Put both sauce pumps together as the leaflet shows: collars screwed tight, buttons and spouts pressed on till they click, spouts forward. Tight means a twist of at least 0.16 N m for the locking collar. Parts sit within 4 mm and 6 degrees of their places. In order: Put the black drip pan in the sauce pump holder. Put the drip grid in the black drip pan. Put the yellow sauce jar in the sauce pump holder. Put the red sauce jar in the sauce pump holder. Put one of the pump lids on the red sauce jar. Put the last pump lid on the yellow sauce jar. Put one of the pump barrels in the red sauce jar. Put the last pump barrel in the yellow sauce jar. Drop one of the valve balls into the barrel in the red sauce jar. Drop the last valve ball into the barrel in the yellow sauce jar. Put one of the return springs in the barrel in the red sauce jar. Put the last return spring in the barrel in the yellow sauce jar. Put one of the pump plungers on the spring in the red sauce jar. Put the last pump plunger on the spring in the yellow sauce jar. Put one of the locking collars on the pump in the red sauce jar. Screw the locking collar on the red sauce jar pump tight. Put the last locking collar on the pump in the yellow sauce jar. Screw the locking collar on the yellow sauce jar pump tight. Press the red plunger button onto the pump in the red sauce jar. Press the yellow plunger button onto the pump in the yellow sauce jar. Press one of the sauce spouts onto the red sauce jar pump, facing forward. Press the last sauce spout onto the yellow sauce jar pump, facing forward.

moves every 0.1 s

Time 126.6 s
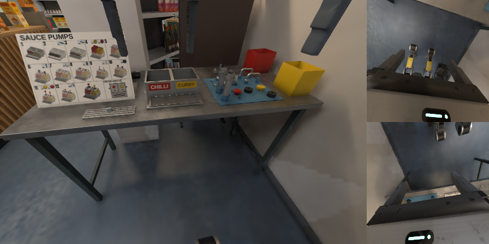C541 R563511301500600501402500482110e613482256 L493516317500600500598500518110e438493283 E490541

hold
R500498500 L500498500
R500494500e500494500 L500494500e500494500
R500488500e500487500 L500488500e500487500
R500482500e500482500 L500482500e500482500
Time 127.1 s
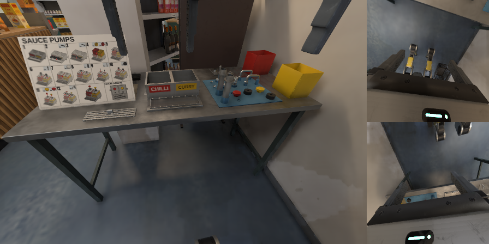C541 R563511301500600500402500482110e613483256 L493516317500600500598500518110e438494283 E490541

R500477500e499479500 L500477500e501479500
R500474500e498477500 L500474500e502477499
R500477500e499479500 L500477500e501478499
R500480500e500480500 L500480500e500480500
R500481500e500480500 L500481500e500480500
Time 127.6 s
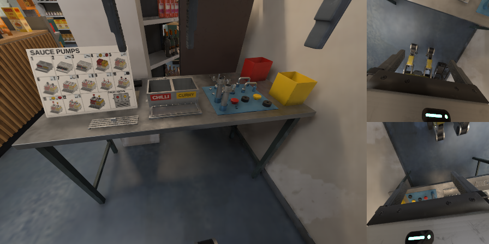C541 R563509301500600500402500482110e612482256 L493514317500600500598500518110e439494282 E490541

R500482500e501481500 L500481500e500481500
R500481500e500481500 L500481500e500481500
R500480500e500480500 L500480500e500481500
R500480500e500480500 L500480500e500480500
R500480500e500480500 L500480500e500480500
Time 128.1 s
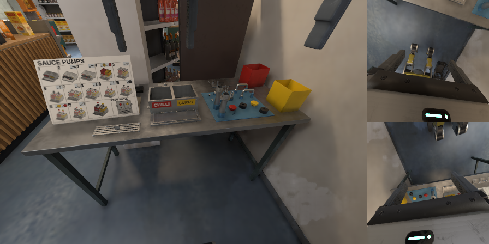C541 R563509301500600500402500482110e612482256 L493514317500600500598500518110e439494282 E490541

R500481500e500481500 L500481500e499481500
R500481500e500481500 L500481500e500481500
R500482500e500481500 L500482500e500481500
R500482500e501481500 L500482500e499481500
R500483500e501481500 L500482500e499481501
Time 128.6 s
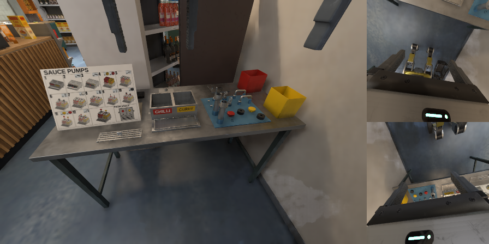C541 R563510301500600501402500482110e612482256 L493515317500600500598500518110e439494282 E490541

R500486500e502482501 L500485500e497483501
R500491500e502488500 L500491500e497488501
hold
hold
hold
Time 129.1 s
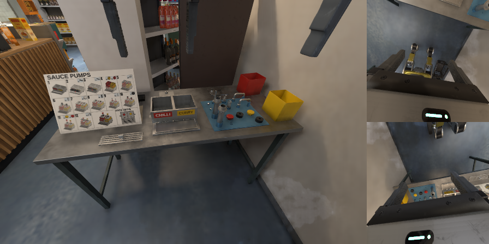C541 R563512301499600500402500482110e613482256 L493516317500600500598500518110e438494283 E490541

hold
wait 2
L501500501
L502501503502501498500
L503502507504503496500
L503502510505504495500
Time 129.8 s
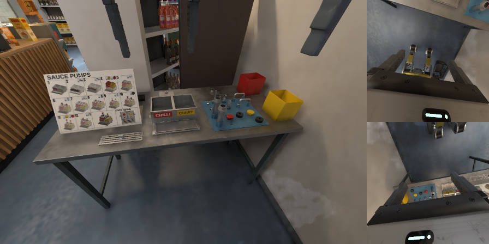C541 R563511301500600501402500482110e613482256 L494517318503600503599497516110e437494283 E490541

L505501512506505494500
L507501515508507493500
L508501518510508491500
L508499521513509490500
L508496523515511490500
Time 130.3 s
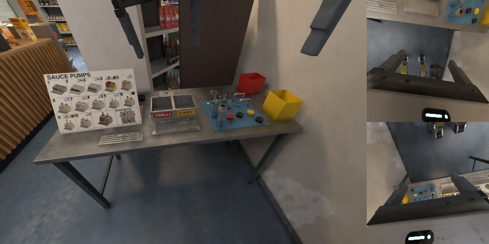C541 R563511301500600500402500482110e613482256 L497517327519596519598480500110e433498284 E490541

L510494525517512489500
L510490526520512489500
L508486527523513489500
L507481527526513489500
L505476526529513490500e480513497
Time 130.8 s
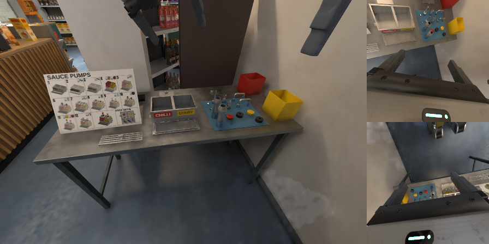C541 R563511301499600501402500482110e613482256 L502511342545576546589468466110e424505284 E490541

L503470524532513492500
L500465520535513493500
L496459515538512494500
L492456510542510496500
L490453504545508499500
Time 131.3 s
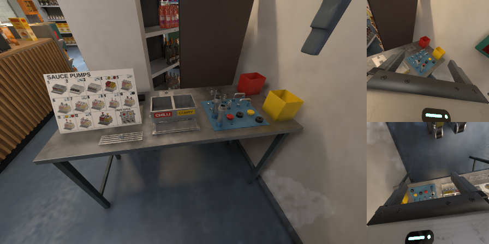C541 R563511301499600501402500482110e613482256 L501490352566528570574497433110e413514282 E490541

L488451497548505503500e482513492
L489451490551502507500e483510491
L492454482554500512500e486504491
L498458474556499517500e488495490
L506465467557498522500e490490490
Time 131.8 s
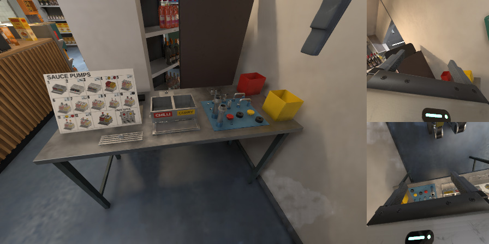C541 R563511301500600500402500482110e613482256 L496467346570474567565562456110e405517277 E490541

L512476462557498526500e492484489
L516490459557499528500e492481487
L517504457555500530500e493480486
L516521459552502533500e493480485
L512535463550504535500e493482485
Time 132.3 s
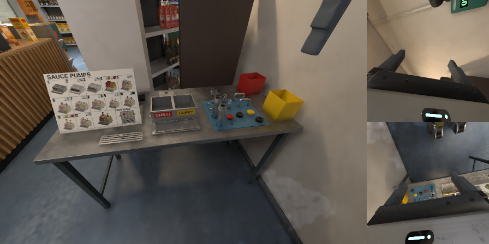C541 R563511301499600500402500482110e613482256 L505462322591467525515582555110e400507270 E490541

L505547469547507535500e493483484
L496557476542508536500
L486562482538509537500
L475563488534511538500e495485484
L465562494529512538500e496485483
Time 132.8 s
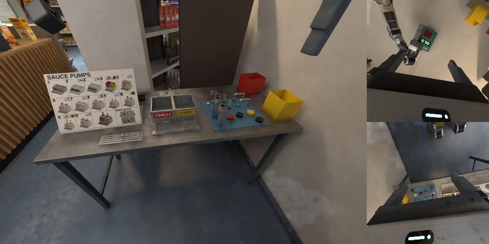C541 R563511301500600500402500482110e613482256 L500493310597525504492517598110e396500261 E490541

L456559498524512537500e496487484
L449553500519511536500e496489485
L443546500515510535500e496491485
L441539499511510533500e497492486
L440531499508509531500e498492487
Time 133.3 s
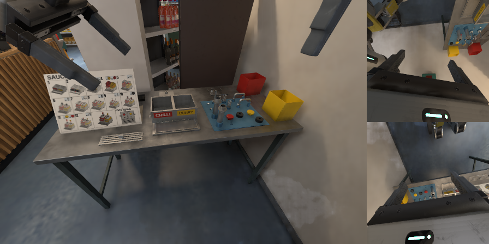C541 R563511301499600500402500482110e613482256 L471521309561579505515483597110e394494252 E490541

L441523498505508528500e498493488
L444517496502506526500e498495490
L449512495501505523500e498496491
L455508495500504520500e499496492
L461505494498503517500e499496493
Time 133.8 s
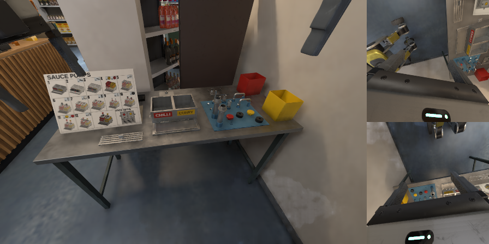C541 R563511301500600500402500482110e613482256 L441530307520598504534490593110e392492246 E490541

L467502494498502514500e499497494
L474501495498502511500e499498495
L481500496498501508500
L488500497499500505500
L494500498500500503500
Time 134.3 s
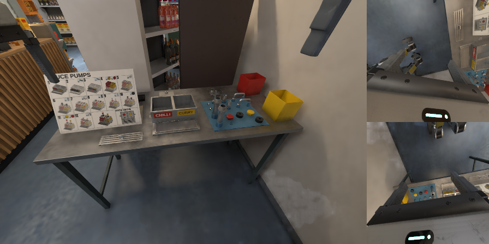C541 R563512301500600500402500482110e613482256 L428531304501600500537499593110e391492243 E490541

hold
hold
hold
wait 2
R501500500500501500500
R503499500500503501500
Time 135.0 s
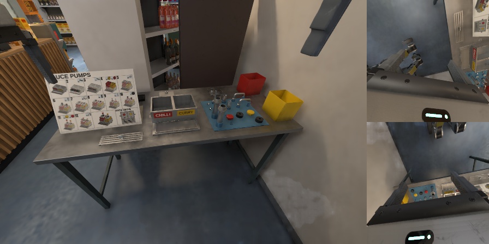C541 R563512301499600500401499483110e613482256 L427531304500600500538500593110e391491243 E490541

R505499500501505502500
R507500500501507502500
R509500500501510502500e505504492
R511500501501512503500e505504490
R512500500501514504500e507507490
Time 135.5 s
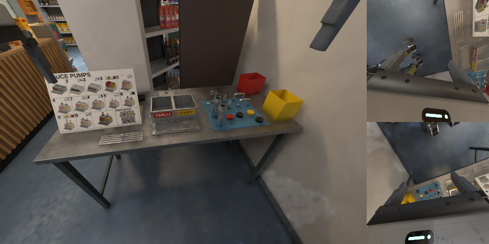C541 R567511302495600503400495498110e616484252 L427531304500600500538500593110e391491243 E490541

R514500500500516505500e509509490
R515501500500517506500e510511489
R516502500500519507500e511513488
R517504500500520507500e512515488
R517505500499521508500e512516489
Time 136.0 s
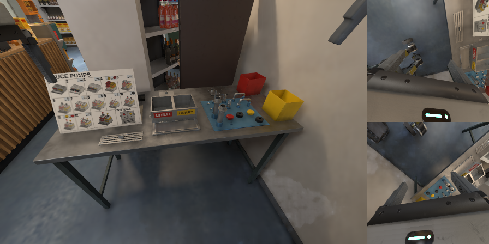C541 R576512302484599506407483532110e622491246 L427531304500600500538500593110e391491243 E490541

R516506500498522509500e512518490
R515507501497523510500e512521491
R514509501496523511500e511522493
R513511502494523512500e511524494
R510512503493522512500
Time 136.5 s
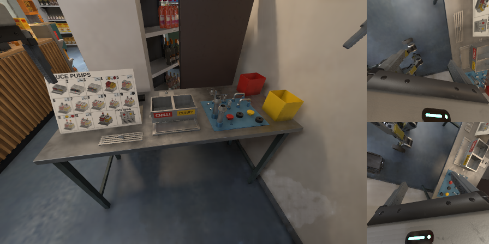C541 R584517302465593510439470573110e628503242 L427531304500600500538500593110e391491243 E490541

R507513505492522512500
R503514506491521512500e508527503
R500514506490520512500e507528507
R496514508488519511500e505525511
R492514509487518511500e503522513
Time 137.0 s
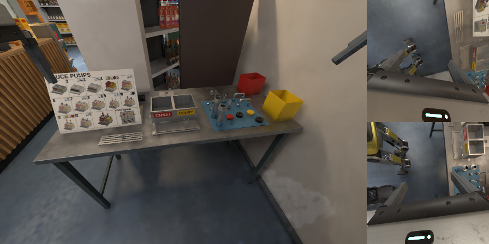C541 R585524306450586509475475593110e632517244 L427531304500600500538500593110e391491243 E490541

R489513510486517510500e502522516
R485511511486515508500e501520519
R482510511485514507500e499516522
R480510511484514505500
R479510511484513502500e495510524
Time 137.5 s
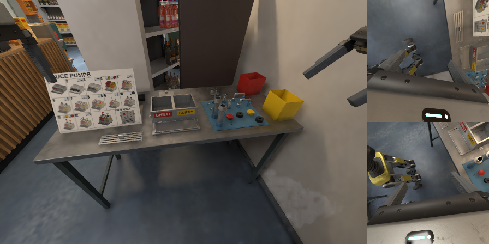C541 R575531312439579501508505600110e632527255 L427531304500600500538500593110e391491243 E490541

R479511511484512500500e493508526
R480511511484512498500e493500522 Le500498500
R481511510485512496500e493494520 Le501500500
R479509510484514493500e491491521
R479509510484515491500e490489522
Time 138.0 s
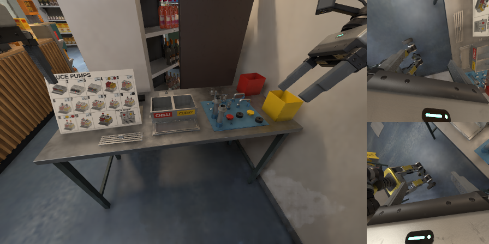C541 R565536317443582492529529591110e628528268 L427531304500600500538500593110e391491243 E490541

R483508508488513491500e491487517
R487507506490513490500e491485515
R489506506491514489500e491485514 L500499500
R491506507492515488500e491481511
R494505506493515488500e491480509
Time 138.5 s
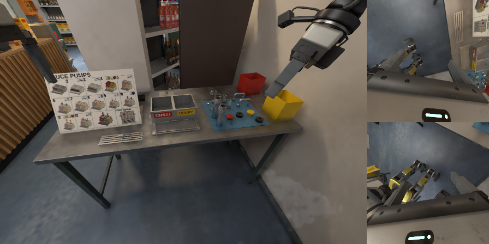C541 R557540321459591488561536570110e623519276 L427531304500600500538500593110e392491243 E490541

R497503505495515488500e492481506
R500503505496516488500e492480504
R502501506497516488500e493480502
R505500506498516489500e493481501
R507500505499516489500e494481498
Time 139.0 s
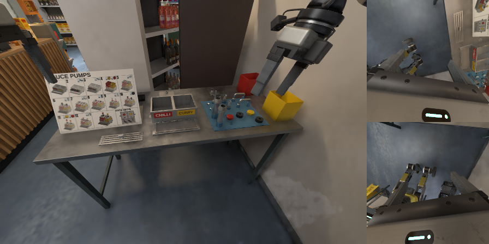C541 R558541324476597492584525548110e619508278 L427531304500600500538500593110e392491243 E490541

R508499505500515490500e494482497
R509498504500514491500e494483497
R510498504500514492500e495485496
R510497504501513492500e495486496
R509497503501512493500e496487495
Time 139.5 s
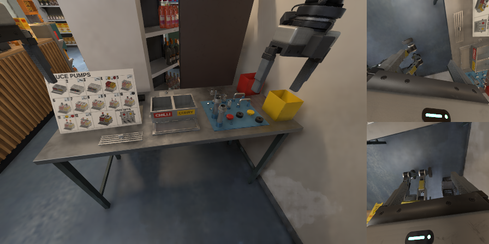C541 R563540327491600497597510523110e616499276 L427531304500600500538500593110e392491243 E490541

R509497502501510494500e497489495
R508497502502509495500e498491495
R507498502501507496500e498493496
R505498501501505497500e498494497
R504498501501504498500e499496497
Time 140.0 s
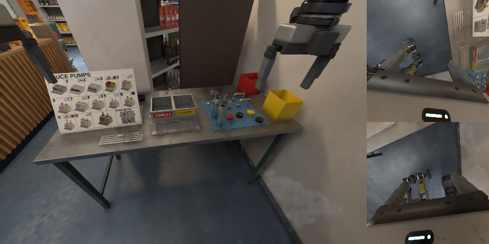C541 R567538328500600500600500506110e614494274 L427531304500600500538500593110e392491243 E490541

hold
R501500500500501500500
hold
hold
hold
B505500498
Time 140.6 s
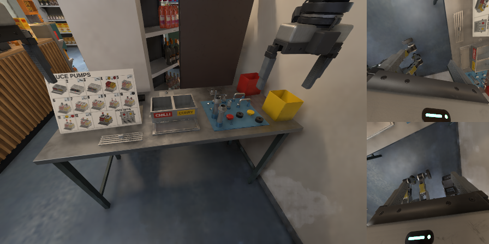C541 R568538328500600500600500504110e614494273 L427531304500600500538500593110e392491243 E490541

B514500493
B525500488
L500501502499500500500 B535499483
B544499478
B551499474
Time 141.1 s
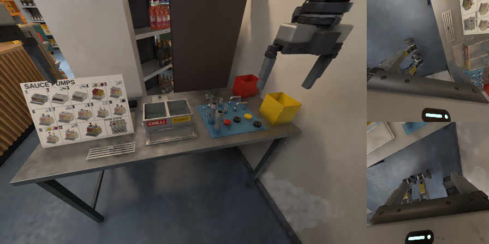C541 R568538328500600500600500505110e614494274 L427531304500600500538500593110e392491243 E490541

B557499472
B562498470
B564498468
L501500501 B565498468
R501500499 B565498468
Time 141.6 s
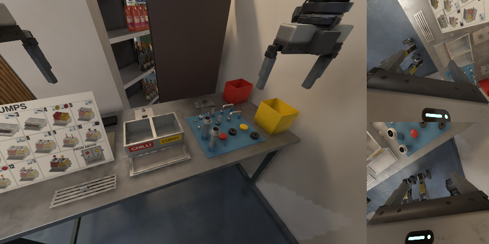C541 R568538328500600500600500505110e614494273 L427531304500600500538500593110e392491243 E490541

B562498469
B558498471
B552499474
B545499478
B536499482
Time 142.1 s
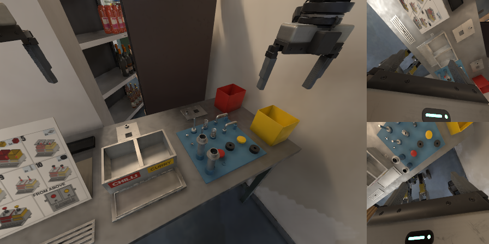C541 R568538327500600500600500505110e615494272 L427531304500600500538500593110e392491240 E490541

R499499500 B527500486
B517500491
L499500498
hold
hold
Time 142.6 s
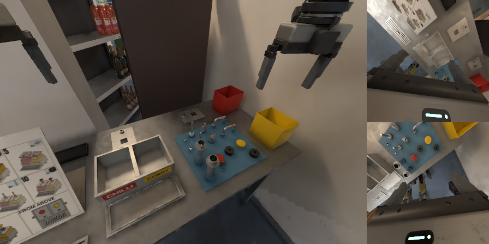C541 R568538328500600500600500505110e614494274 L427531304500600500538500593110e392491244 E490541

hold
R500501501
hold
hold
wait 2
B500500503
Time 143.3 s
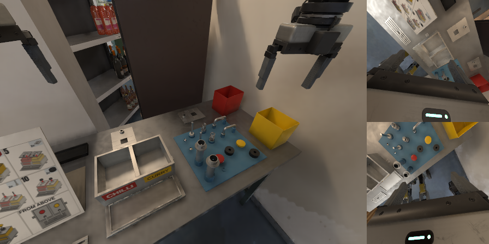C541 R568538328500600500600500505110e614494273 L427531304500600500538500593110e392491243 E490541

B500500509
B500500516
B500500523
B500500529
R499500500 B500500535
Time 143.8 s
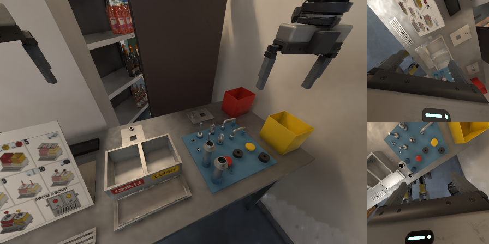C541 R568538328500600500600500505110e615494272 L427531304500600500538500593110e392491245 E490541

L499500499 B500500541
B500500546
B500500552
B500500557
B500500561
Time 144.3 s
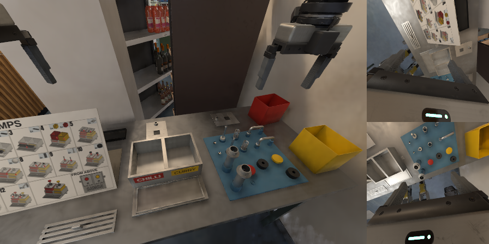C541 R567538328500600500600500505110e615494271 L427531304500600500538500593110e392491246 E490541

R499500501 B500500565
B501500570
B501500573
B500500576
B500500578
